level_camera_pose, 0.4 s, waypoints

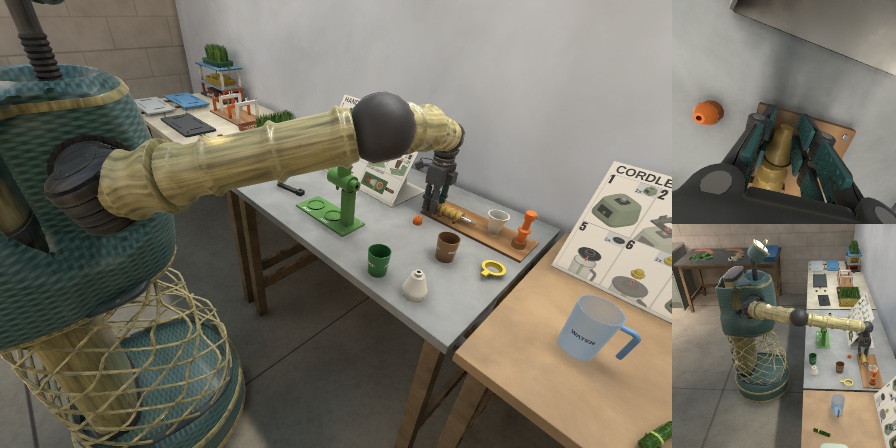R 338 556 942, 0 100 1, 74 -1 68, 28. Base. Camera 586, 2 56 83, 100 -3 0
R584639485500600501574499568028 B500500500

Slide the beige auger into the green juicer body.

R583633485500600501574499567000
